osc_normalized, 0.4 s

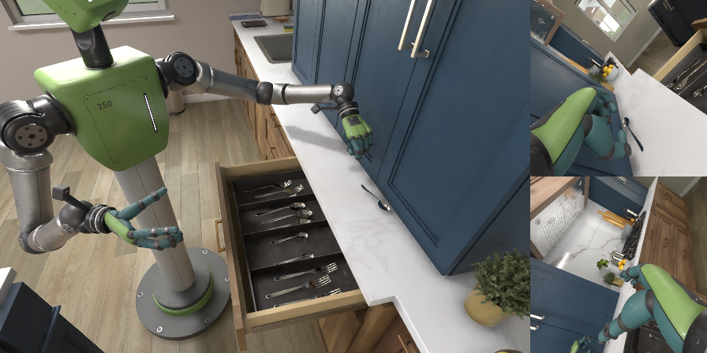R 462 -112 401, 39 90 17, 92 -38 -11, 96, tips 15 -12 123, 21 106 124, 4 106 125, -13 107 122, -28 104 102. L 617 460 289, 37 -11 -92, -67 65 -35, 21, tips 17 -22 106, 17 -73 107, 6 -43 74, -10 -40 66, -21 -39 59. Camera 900 -269 866, -51 54 -67, 74 68 -1

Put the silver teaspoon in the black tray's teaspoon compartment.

[0.000, 0.000, 0.000, 0.000, 0.000, 0.000, -1.00, 0.000, 0.000, 0.000, 0.000, 0.000, 0.000, 0.000, 0.000, 0.000, 0.000, 0.000, 0.000, 0.000, 0.000, 0.000, 0.232, 0.004, -0.182, 0.522, -0.153, -0.234, 0.55, 0.000, 0.000, 0.000, 0.000, 0.000, 0.000, 0.000, 0.000, 0.000, 0.000, 0.000, 0.000, 0.000, 0.000, 0.000]
